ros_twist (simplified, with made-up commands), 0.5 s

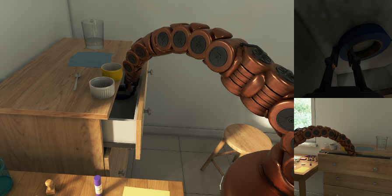R 814 -27 792, 37 -20 -91, 70 70 14, 21. Camera 65 571 1348, 61 -59 -53, -68 -74 4

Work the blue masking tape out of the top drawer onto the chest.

twist: {linear: {x: -0.005, y: 0.009, z: 0.060}, angular: {x: 0.10, y: -0.02, z: 0.02}}
gripper: {position: 0.000}
